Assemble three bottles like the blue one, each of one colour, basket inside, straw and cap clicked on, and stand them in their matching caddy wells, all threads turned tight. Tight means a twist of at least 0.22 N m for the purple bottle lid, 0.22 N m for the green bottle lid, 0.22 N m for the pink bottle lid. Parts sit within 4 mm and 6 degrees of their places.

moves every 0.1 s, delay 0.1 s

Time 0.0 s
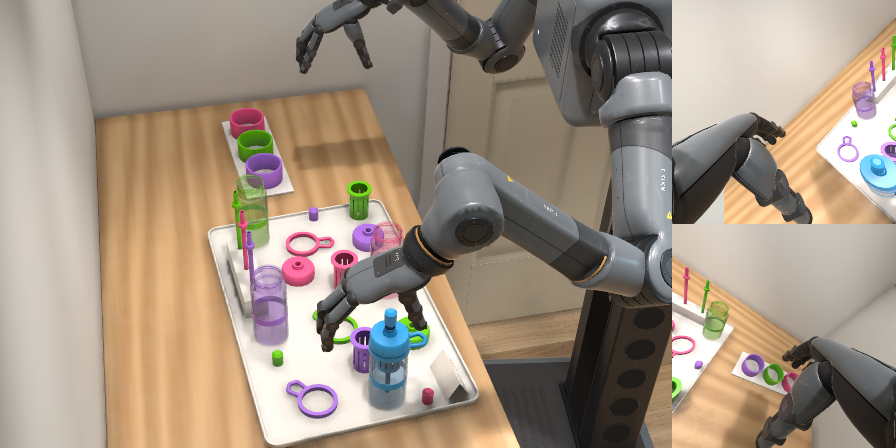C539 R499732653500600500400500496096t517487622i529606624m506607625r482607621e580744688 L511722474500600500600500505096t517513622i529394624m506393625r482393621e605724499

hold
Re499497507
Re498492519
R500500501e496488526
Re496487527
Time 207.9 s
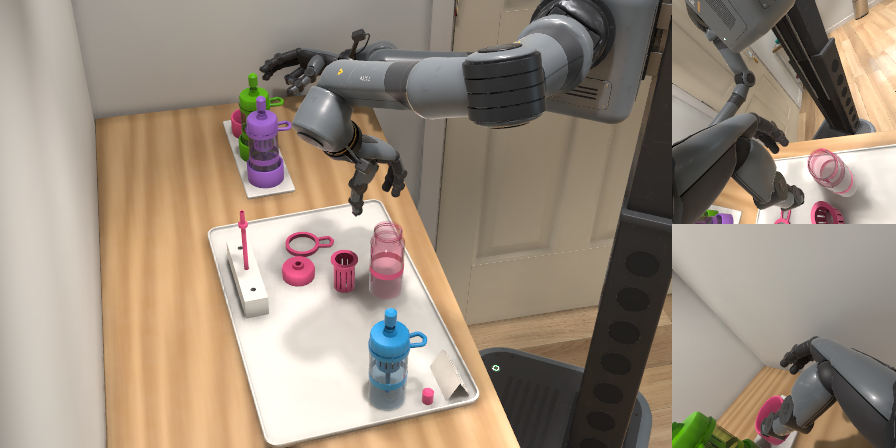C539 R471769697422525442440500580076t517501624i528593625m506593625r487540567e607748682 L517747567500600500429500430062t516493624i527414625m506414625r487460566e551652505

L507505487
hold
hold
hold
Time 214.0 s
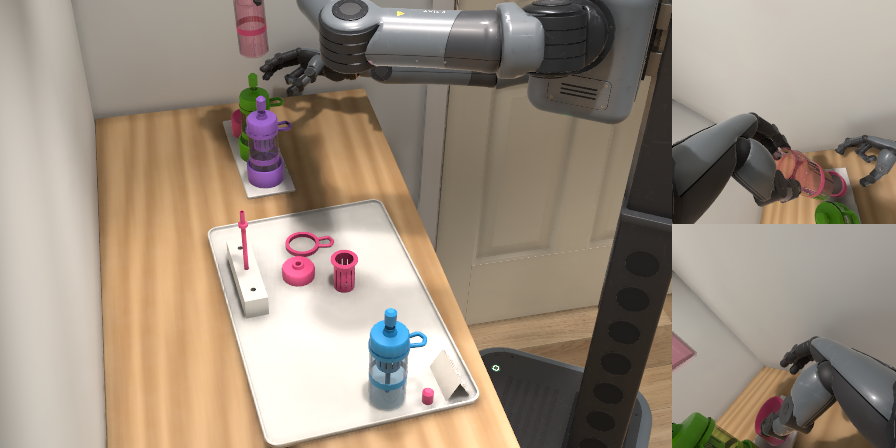C539 R471769697422526443441500580076t517501624i528593625m506593625r487540567e607748682 L455709678501600500569499427040t517483624i526427625m506427625r486457556e505675574

L491556512500495501500
L496559503500498501500e505525504
L499558499e505524500
L500549498e504520501
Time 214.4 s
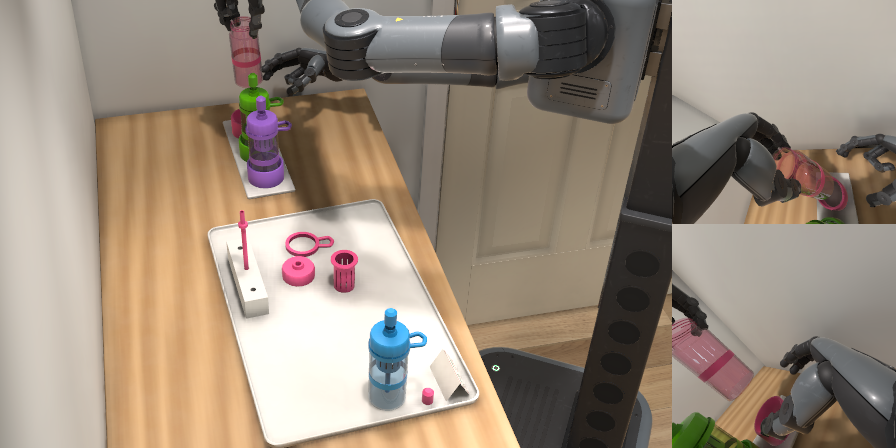C539 R471769697422526443440500580076t517501624i528593625m506593625r487540567e607748682 L452732683500600500574500433040t517483624i526426625m506427625r486457556e507684584

L500536499
L500521500
hold
L500501499
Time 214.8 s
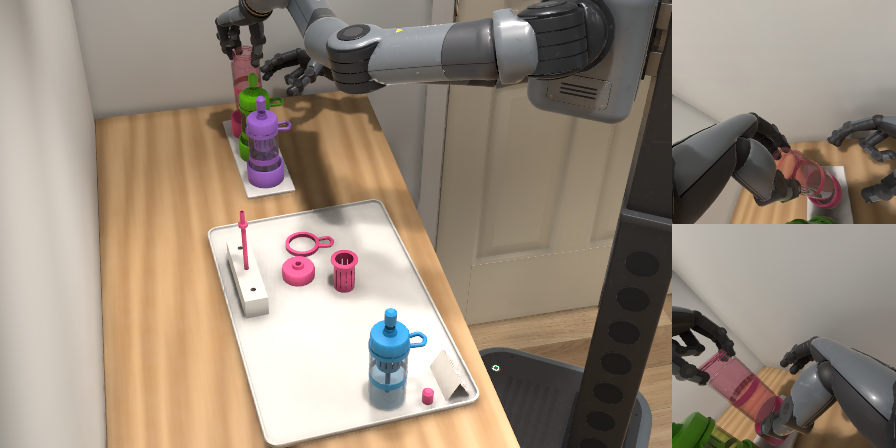C539 R471769697422526442440500580076t517501624i528593625m506593625r487540567e607748682 L452746683500600500574500433040t517483624i526426625m506427625r486457556e509691584

hold
hold
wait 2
L500502499500500501500
L500504498500500502500
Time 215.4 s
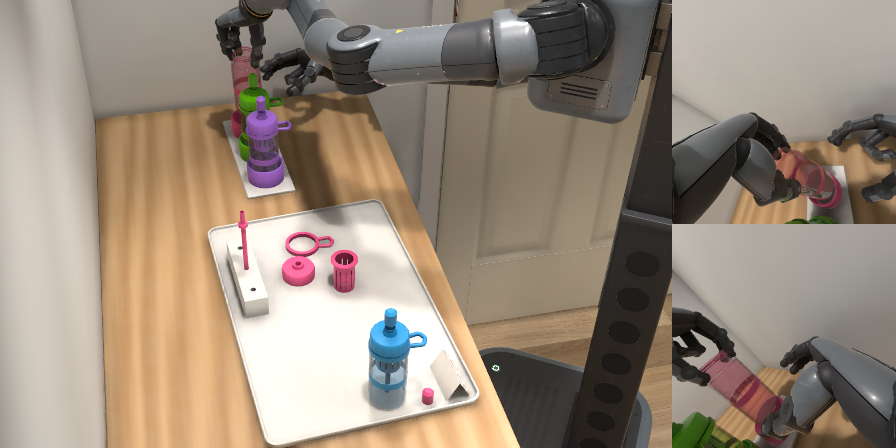C539 R471769697422526442440500580076t517501624i528593625m506593625r487540567e607748682 L452746683499600500574500433040t517483624i526426625m506427625r486457556e509691584

L500505498499500502500
L500505499
L501505500500500501500
L501506500
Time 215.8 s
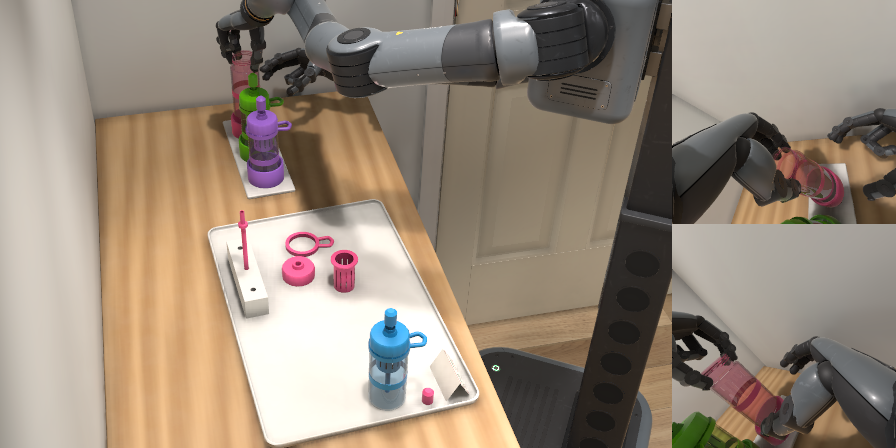C539 R471769697422526442440500580076t517501624i528593625m506593625r487540567e607748682 L452748682497600499574501433040t517483624i526426625m506427625r486457556e509692584

L500505500
L500505500
L500505500
L500505500
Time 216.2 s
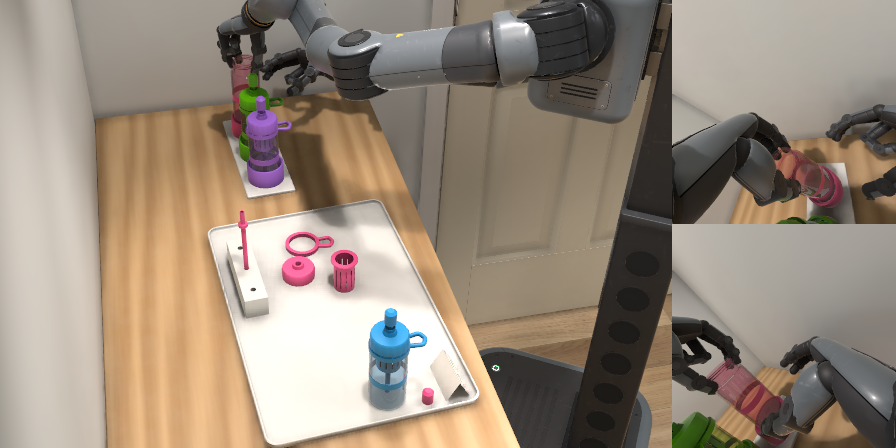C539 R471769697422526442440500580076t517501624i528593625m506593625r487540567e607748682 L452750682496600499574502433040t517483624i526426625m506427625r486457556e509694584

L500505500
L501506500
L501506500
L500505500
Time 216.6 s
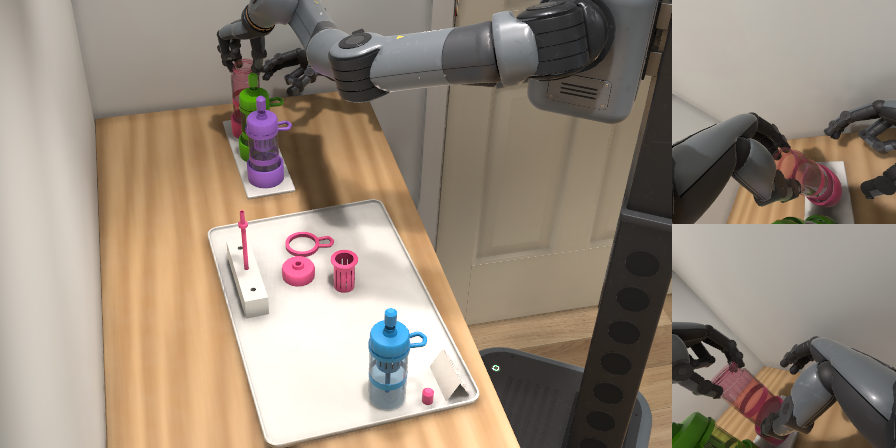C539 R471769697422526442440500580076t517501624i528593625m506593625r487540567e607748682 L452753682496600499574502433040t517483624i526426625m506427625r486457556e510695584

L500505500
L500505500
L500505500
L500505500
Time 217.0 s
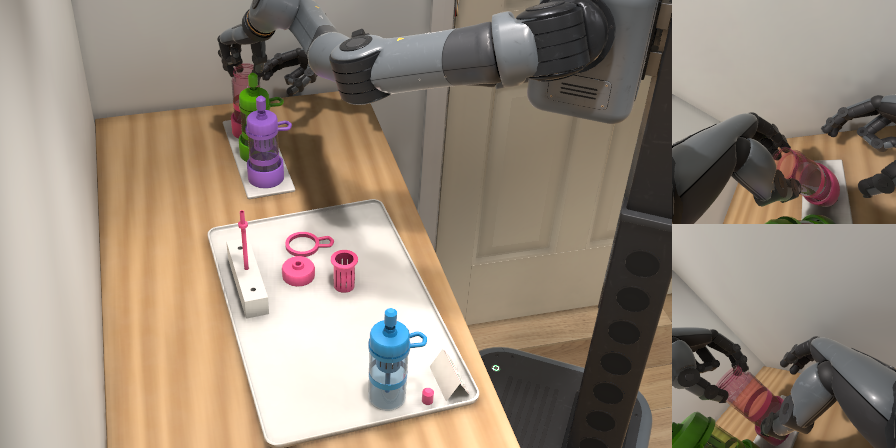C539 R471769697422526442440500580076t517501624i528593625m506593625r487540567e607748682 L452755682497600499574502433040t517483624i526426625m506427625r486457556e510696585

L500505500
L500505500
L501506500
L501506500
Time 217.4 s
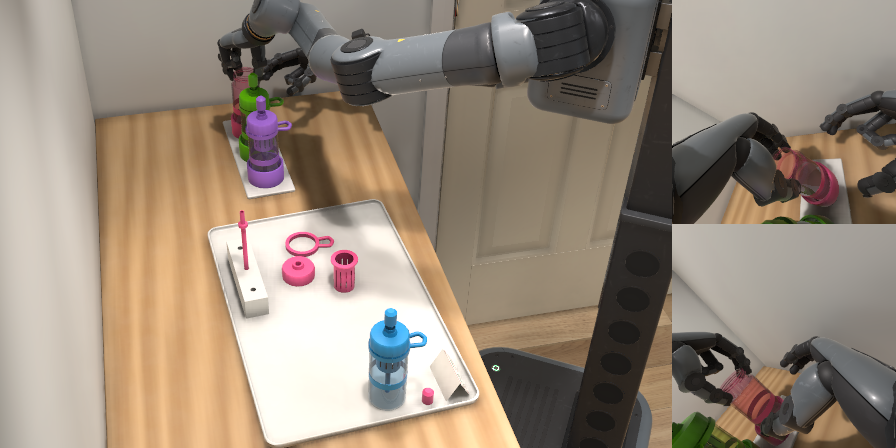C539 R471769697422526442440500580076t517501624i528593625m506593625r487540567e607748682 L451758682496600499574502433040t517483624i526426625m506427625r486457556e511697586

hold
L500499500
L500500500
L500500500
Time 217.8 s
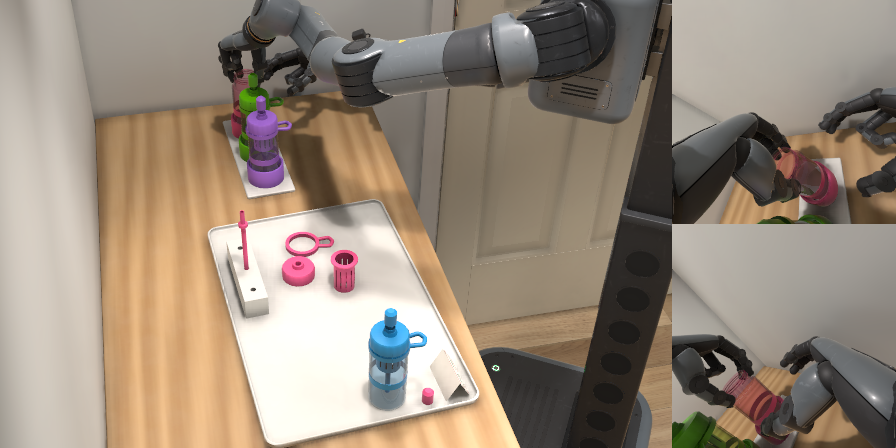C539 R471769697422525442440499580076t517501624i528593625m506593625r487540567e607748682 L452758682496600499574502433040t517483624i526426625m506427625r486457556e511698586

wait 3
Lt501492499i500505499m500503499
Lt500499500i500501500m500501500
Lt500501500i500499500m500499500
Lt500501500i500498500m500498500
Lt500502500i500498500m500497500
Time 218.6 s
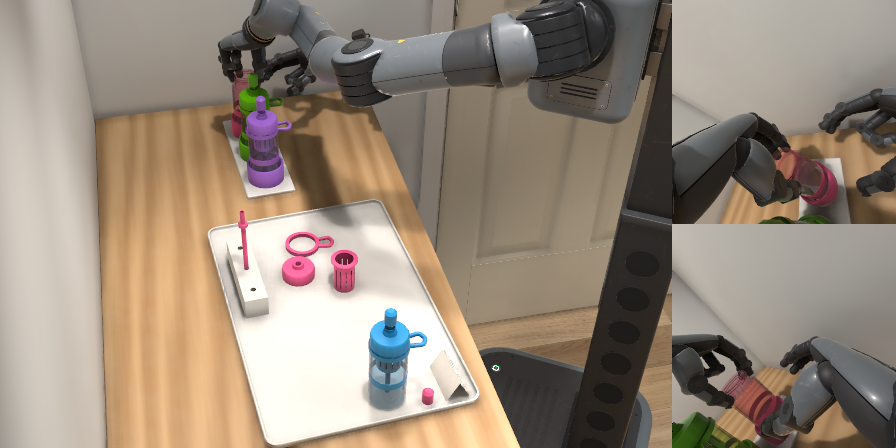C539 R471769697422526442440500580076t517501624i528593625m506593625r487540567e607748682 L452758682496600499574502433043t517485624i526425625m506426625r486457556e511698586

Lt500502500i500497500m500497500
Lt500507500i501493500m500492500r500501503
Lt500505500i501493500r500502506
Lr500502507
Lr500502507
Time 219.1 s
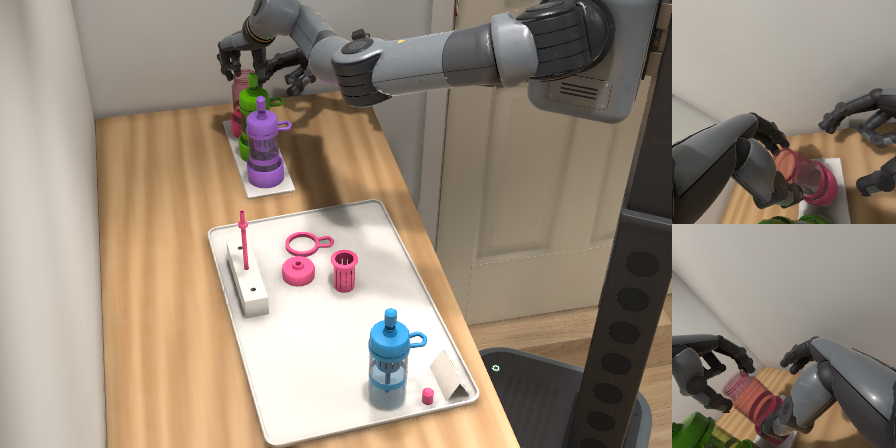C539 R471769697422526442440500580076t517501624i528593625m506593625r487540567e607748682 L452759682496600499574502433056t517490624i527418625m506418625r487459560e511698586

L500495499r500501505
L500484499
L501470496t500503500i500496500m500496500
L504457489t500505500i501494500m500494500r500500501
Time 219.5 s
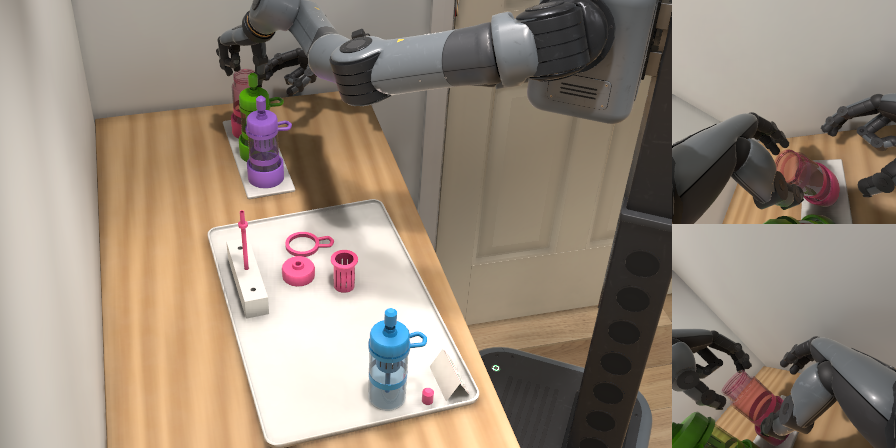C539 R471769697422526442440500580076t517501624i528593625m506593625r487540567e607748682 L452754682496600499574502433057t517491624i527417625m506417625r487460566e510697585

L507450480t500505500m500494500
L510451469e491478460
L514459458500500499500
L516470450
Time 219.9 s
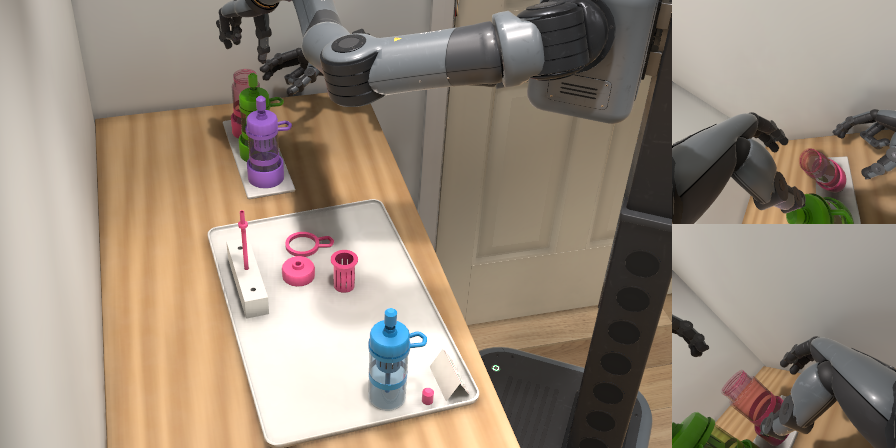C539 R471769697422525442440500580076t517501624i528593625m506593625r487540567e607748682 L455734672496600500574503433068t517495624i527411625m506411625r487460567e506689573

L518482445499500498500
L519492442
L520502441e517492441
L520509441500500498500e522490443
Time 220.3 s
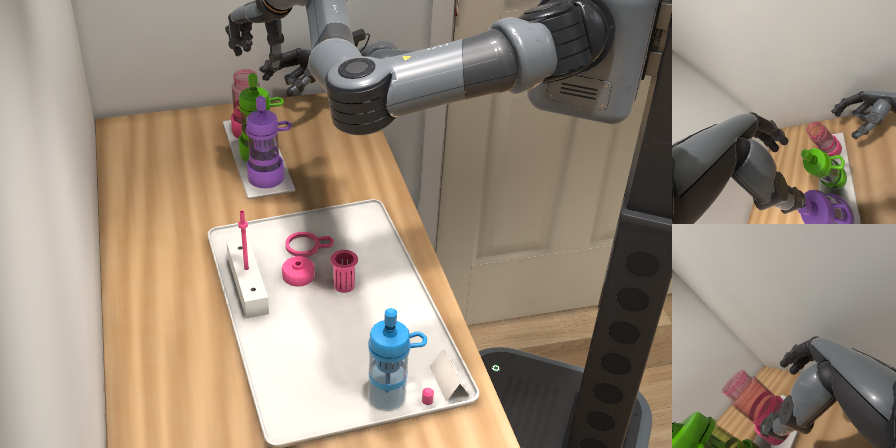C539 R471769697422525442440500580076t517501624i528593625m506593625r487540567e607748682 L463727648497600499574502433069t516496624i527411625m506410625r487460567e508685548

L520515442e527491446
L519520444e530490451
L519526446e532487456
L518530449
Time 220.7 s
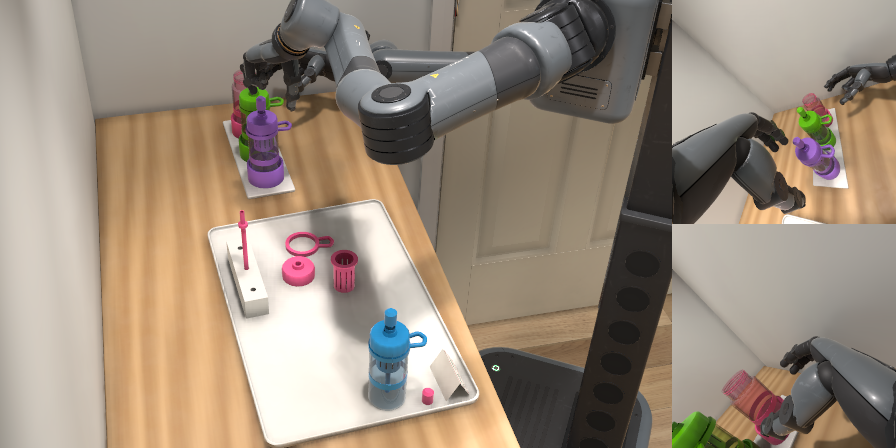C539 R471769697422526442440500580076t517501624i528593625m506593625r487540567e607747682 L472734624498600500574501433069t517496624i527411625m506410625r487460567e520681525

L517535452
L515539455
L514544458500500499500
L512548463
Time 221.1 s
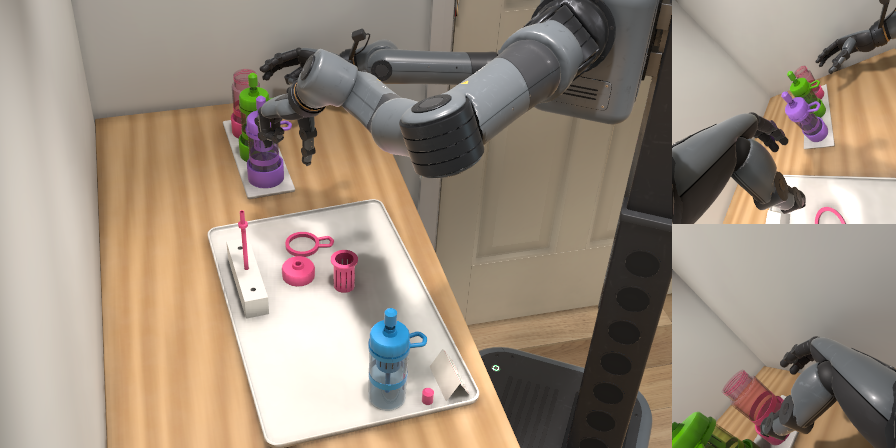C539 R471769697422525442440500580076t517501624i528593625m506593625r487540567e607748682 L479750604498600499574501433069t517496624i527411625m506410625r487460567e533676510

L510551470500500499500
L508553477
L505549485
L503539492
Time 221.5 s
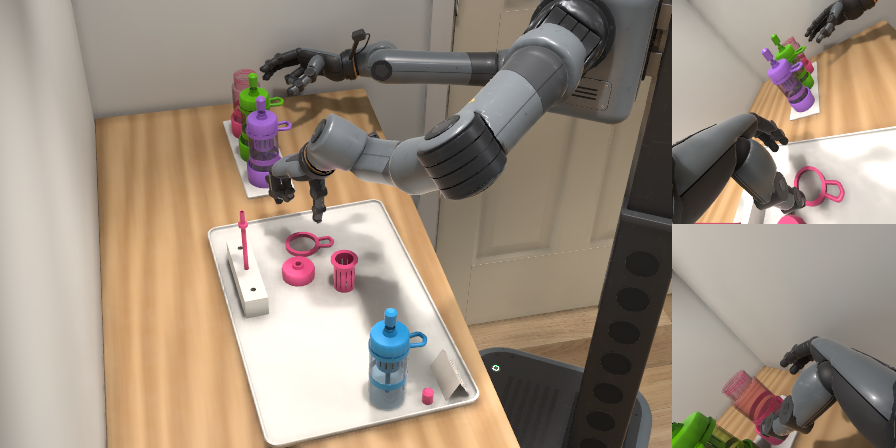C539 R471769697422526442440500580076t517501624i528593625m506593625r487540567e607748682 L483772592499600499574500433069t517496624i527411625m506410625r487460567e540681506

L501525497
L500511500
L500502501
hold
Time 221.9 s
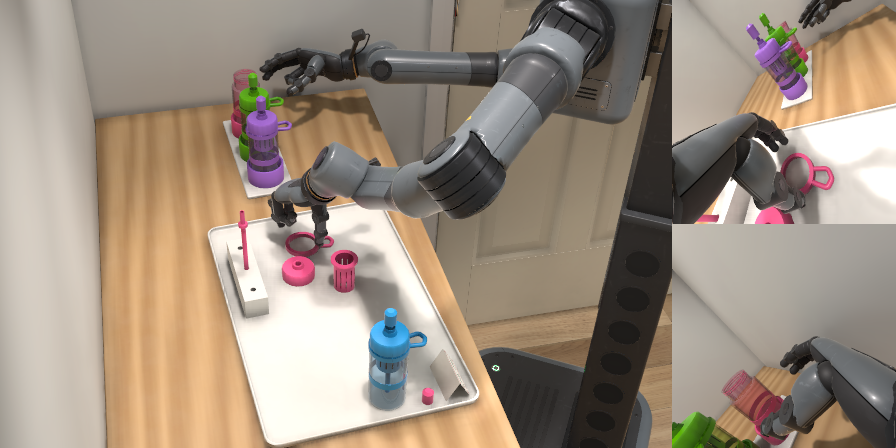C539 R471769697422526443440500580076t517501624i528593625m506593625r487540567e607748682 L483781590499600500574500433069t517496624i527411625m506410625r487460567e540689507

hold
L500506500500499500500
L500512500
L500514500
L500511500
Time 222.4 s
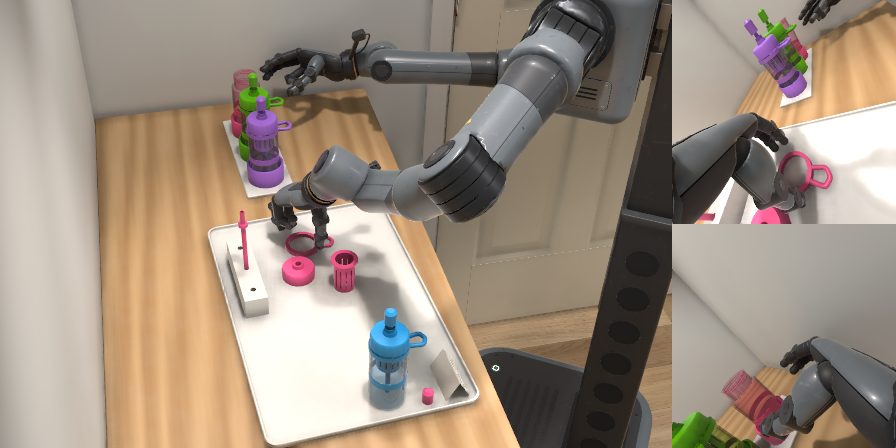C539 R471769697422526442440500580076t517501624i528593625m506593625r487540567e607748682 L483784590499600499574500433069t517496624i527411625m506410625r487460567e541691507

L500508500
L500506500
L500503500
hold
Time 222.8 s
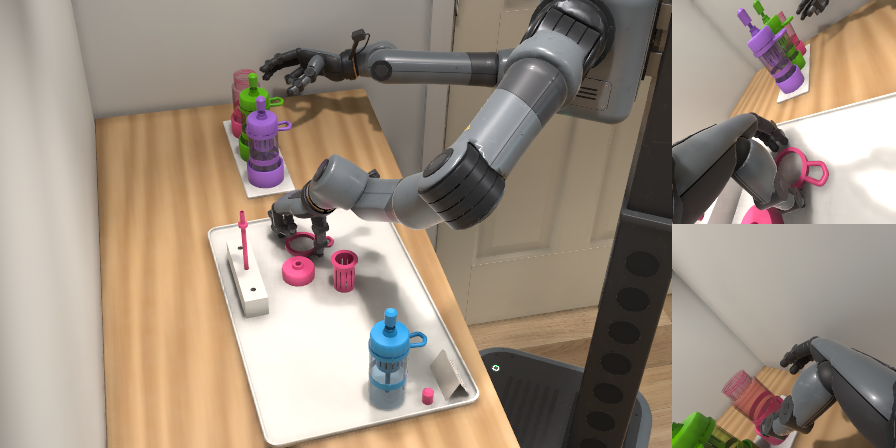C539 R471769697422526442440500580076t517501624i528593625m506593625r487540567e607748682 L483787590499600499574500433068t517496624i527411625m506411625r487460567e541694508

hold
Lt500496500i500505500m500505500
hold
Lt500496500
Lt500496500i500505500m500505500
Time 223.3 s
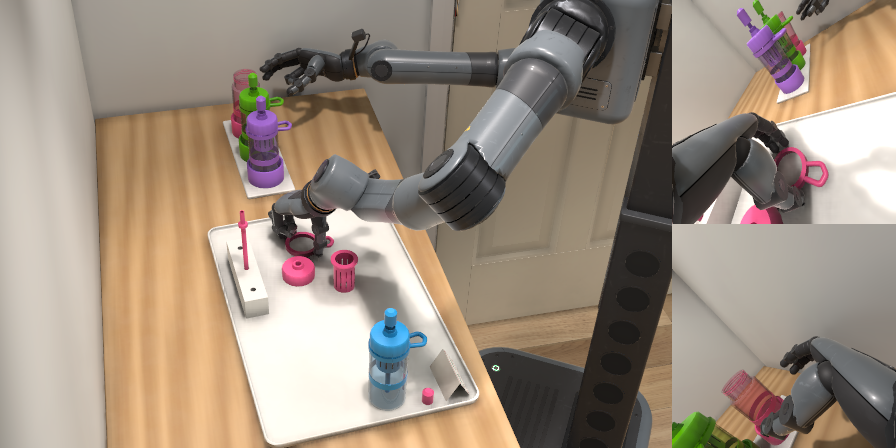C539 R471769697422526442440500580076t517501624i528593625m506593625r487540567e607748682 L483787590499600500574500433063t516494624i527415625m506414625r487460567e541695508

Lt500496500i500505500m500505500
Lt500496500m500505500
Lt500496500i500505500m500505500
Lt501500500m500502500
Lt501499500i500501500m500501500
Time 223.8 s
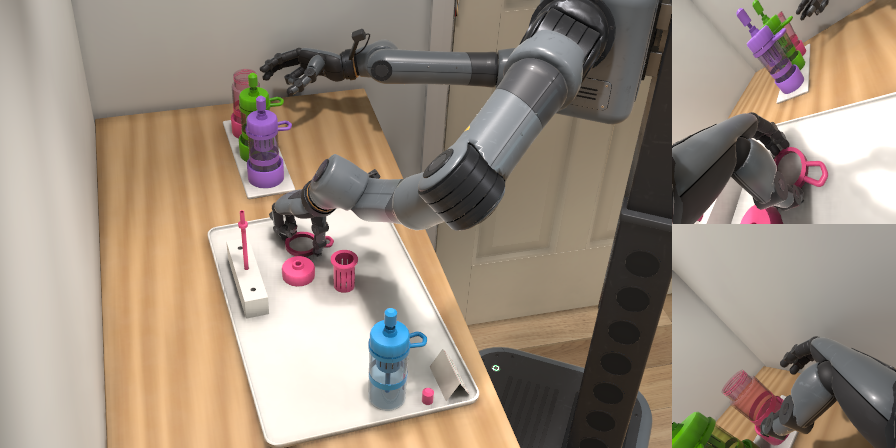C539 R471769697422526443440500580076t517501624i528593625m506593625r487540567e607748682 L483787590499600500574500433056t516492624i527419625m506419625r487460567e541694508

Lt501494500i500501500m500502500r500500499
Lt500489499i500503499m500504499r500500497
Lt500490500i500503500
Lt500490500i500505500m500505499r500500497
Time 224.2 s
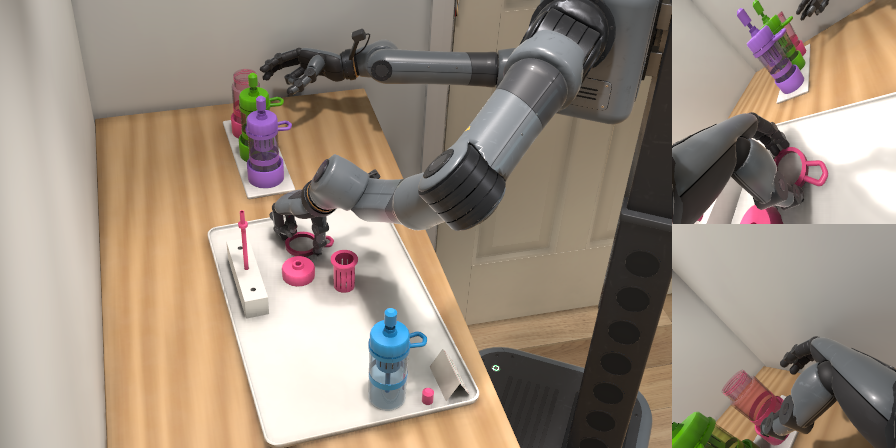C539 R471769697422525443440500580076t517501624i528593625m506593625r487540567e607748682 L483787590499600500574500433055t517490623i527419625m506419625r487460565e541695508

Lm500506499r500500497
Lr500500497
Lr500500497
hold
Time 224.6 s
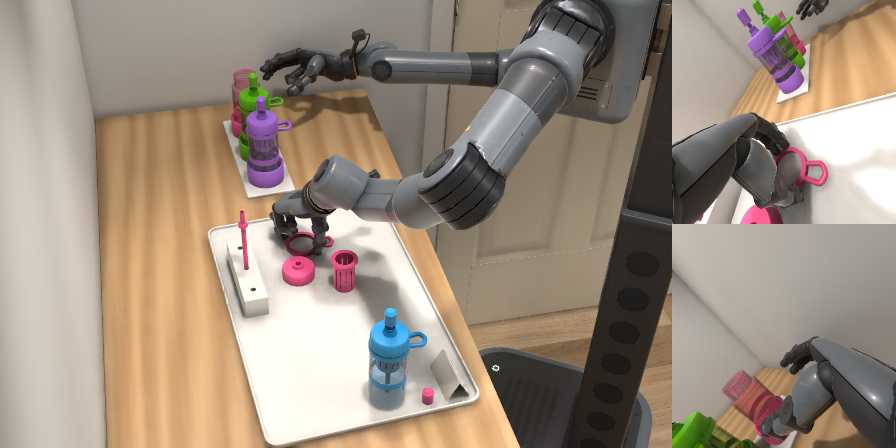C539 R471769697422525442440500580076t517501624i528593625m506593625r487540567e607748682 L483787590499600499574500433054t517490624i527420625m506419624r487460561e541694508

L500497500m500505499r500500497
L500489500
L500480500
L500475500r500499499e497476497
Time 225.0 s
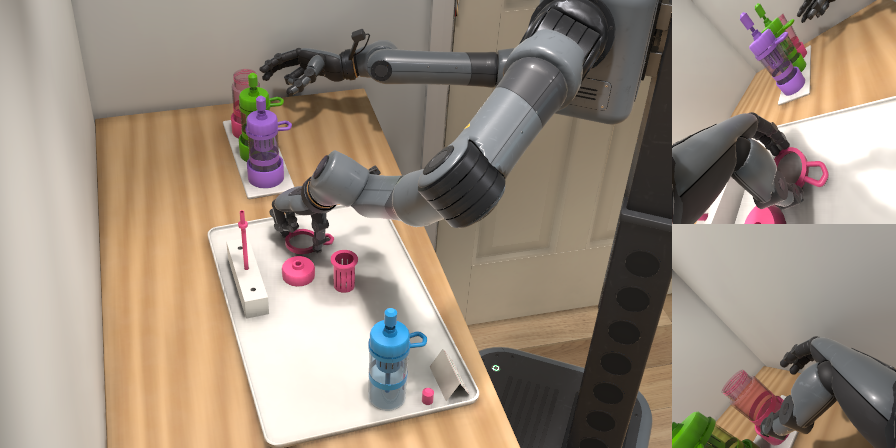C539 R471769697422526442440500580076t517501624i528593625m506593625r487540567e607748682 L483784590499600499575500433054t517490624i527420625m506419624r487460558e541693507

L499469503e496473498
L497459506
L496452511t500491499r500499499
L494448518500499499500
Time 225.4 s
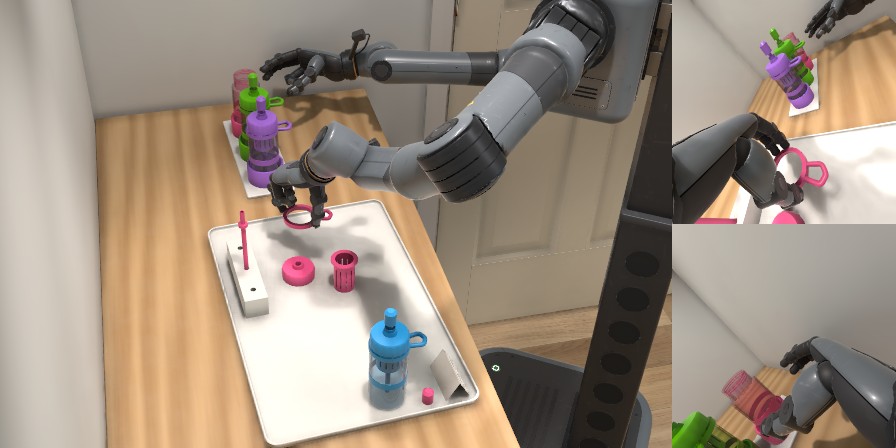C539 R471769697422526442440500580076t517501624i528593625m506593625r487540567e607748682 L482769592499600500575501433054t517490624i527420625m506419624r487459558e540682506

L491449527
L489452534500499500500
L487458540500499500500
L485463544500498500500
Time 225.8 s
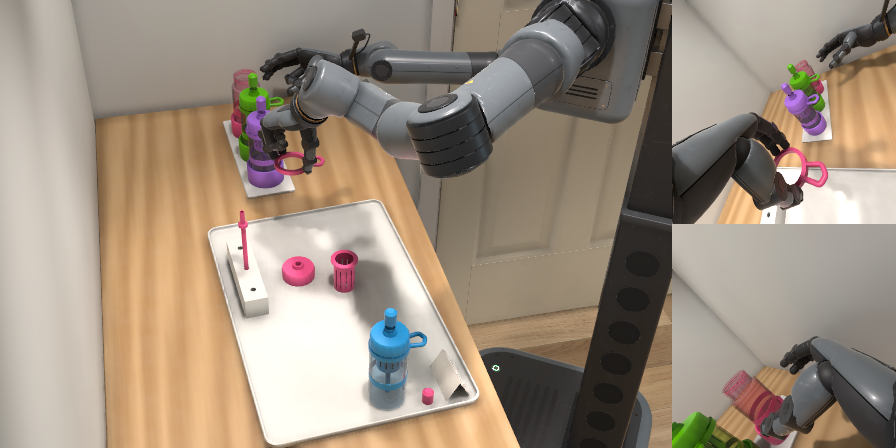C539 R471769697422525443440500580076t517501624i528593625m506593625r487540567e607748682 L478748604500600500576500435054t516490623i527420625m506419624r487458557e536675509

L483468548
L483474550500498500500
L482479553
L482483554500498501500e468510549
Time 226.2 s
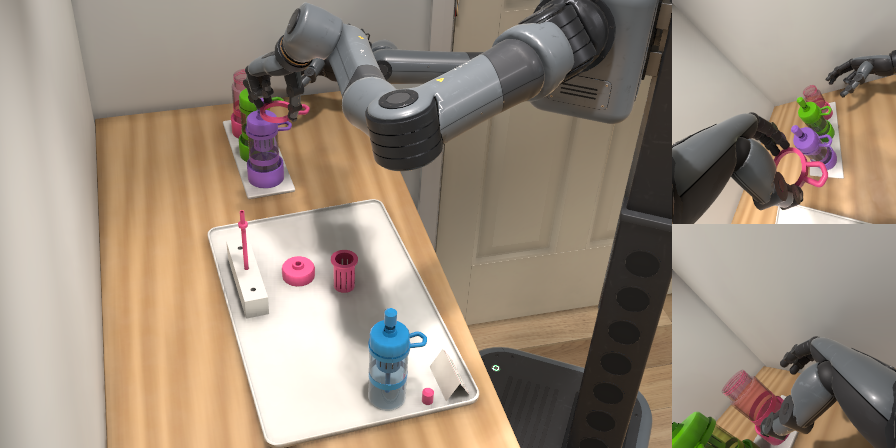C539 R471769697422526443441500580076t517501624i528593625m506593625r487540567e607748682 L471735625500600500577500437054t516490623i527420625m506419624r487458557e522681522

L482488555500498501500
L481492556500498501500
L481498556
L481503556501498501500
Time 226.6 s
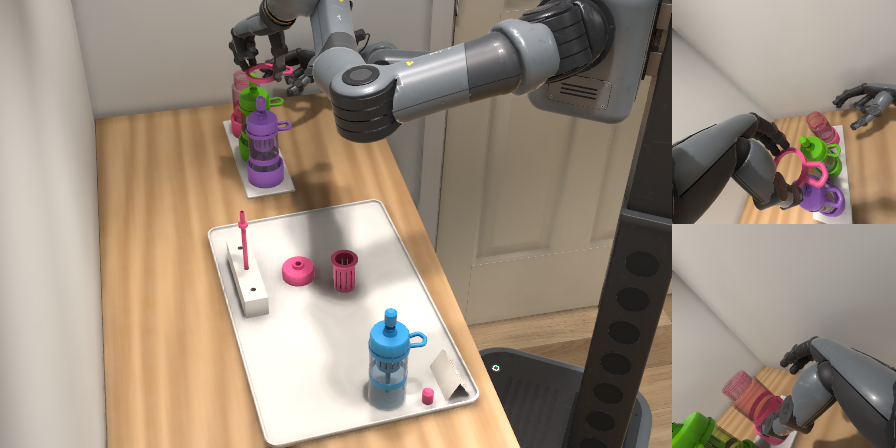C539 R471769697422526443441500580076t517501624i528593625m506593625r487540567e607748682 L463730649500600499579499439054t516490623i527420625m506419624r487458557e510685544

L481510555501497501500
L482517554
L484526548501499501500
L486534539501498501500
